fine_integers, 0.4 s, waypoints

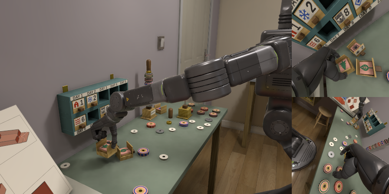R 301 -216 132, 0 -1 -100, 26 97 -1, 45, tips 15 6 124, 15 88 125, 6 44 74, -10 40 66, -21 39 59. L 542 481 83, 0 0 -100, -100 0 0, 34, tips 15 -13 124, 15 -80 125, 7 -44 68, -9 -40 61, -21 -40 55. Base. Camera 13 1037 499, 50 -81 -29, -85 -52 -1
30108,-21583,13233,-4122,-31123,89,4464,1518,593,12442,1531,8759,12538,648,4357,7377,-980,4024,6591,-2117,3938,5932,54214,48058,8329,-22215,22162,-49,3400,1508,-1260,12447,1524,-7952,12546,661,-4368,6772,-937,-3977,6056,-2054,-3998,5460,0,0,0

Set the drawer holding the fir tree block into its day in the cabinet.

30111,-21570,13217,-4121,-31122,68,4482,1515,604,12443,1535,8776,12538,649,4358,7388,-985,4032,6552,-2086,3937,5934,52879,48180,9667,-25379,18450,-19,1913,1693,-3741,12028,1806,-5590,12134,662,-4372,6375,-1034,-4082,5758,-2069,-4024,5191,-1,-11,0
